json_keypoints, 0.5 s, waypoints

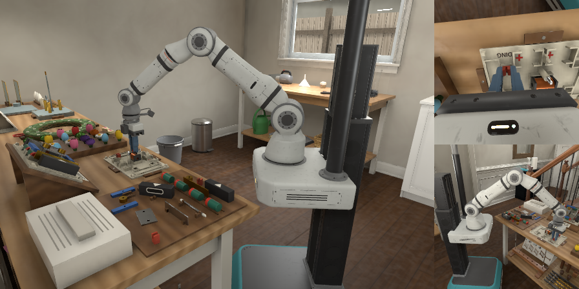R 672 -105 27, 0 0 -100, -71 70 0, 15. Base. Camera 257 1040 459, 5 -94 -33, -100 -6 0
{"arm": {"points": [671.9, -104.8, 147.0, 684.5, -117.0, 27.1, 659.8, -92.6, 27.0]}, "base": [0.0, 0.0, 0.000]}

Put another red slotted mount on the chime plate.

{"arm": {"points": [671.9, -104.9, 146.8, 689.8, -122.3, 26.8, 654.6, -87.3, 26.8]}, "base": [0.6, 0.0, -0.001]}
